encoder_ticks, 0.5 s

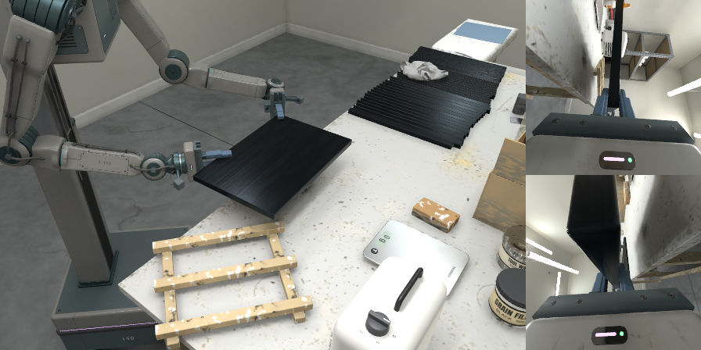R joints -30 -4 108 -27 14 -68, 439 -203 115, 100 7 1, 1 -1 -100, 18. L joints 27 -4 50 87 -89 -14, 618 -9 115, -2 -100 0, -1 0 100, 18. Torso joints 877. Camera 442 -1242 854, 7 79 -61, 99 -10 -1
1704,2002,3274,1746,2210,1273,18,2355,2008,2612,3040,1039,1889,18,877

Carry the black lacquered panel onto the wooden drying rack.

1604,2065,3297,2231,2291,854,0,2364,1913,2563,2950,1010,1849,0,877
